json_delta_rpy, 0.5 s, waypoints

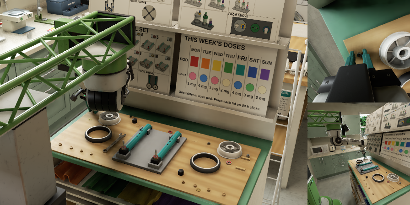R 842 412 26, 23 -4 -97, -18 -98 0, 26. Base. Camera -693 -661 1059, 80 38 -47, 43 -90 1

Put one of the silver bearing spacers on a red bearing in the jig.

{"arm": {"position": {"x": -1.9, "y": -1.0, "z": 5.4}, "rotation": {"roll": 0.2, "pitch": 0.3, "yaw": 0.0}, "grip": 0.00}, "base": {"forward": 0.0, "left": -0.1, "turn_left": 0.0}}
